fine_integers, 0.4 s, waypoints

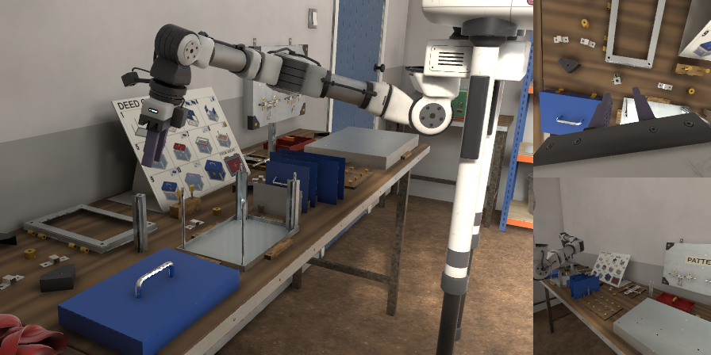R 648 545 196, 25 8 -97, 35 -94 1, 36. Base. Camera -14 1286 445, 46 -84 -28, -87 -48 2
64822,54498,19618,-30257,-5562,-4053,3613,0,0,0

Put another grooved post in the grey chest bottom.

64842,54473,19618,-30246,-5559,-4059,3613,749,1514,-1
